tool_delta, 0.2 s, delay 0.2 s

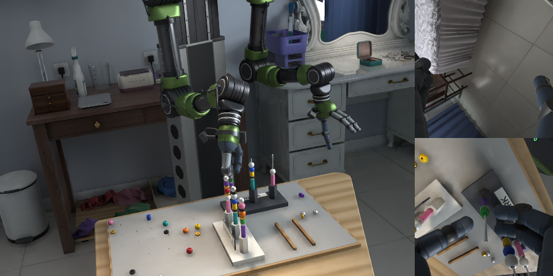R 21 548 1088, 0 100 0, 27 0 96, 23, tips 0 -21 130, 12 20 131, -12 19 131. L 420 602 1430, 38 76 -53, -40 65 64, 126, tips 0 75 145, 12 -74 147, -12 -74 147. Base. Camera 670, -3 37 93, 100 9 0

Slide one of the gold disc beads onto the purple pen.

R550471452500500533501t500500500i500500500m500500500 L500500500500500500500 B500500500
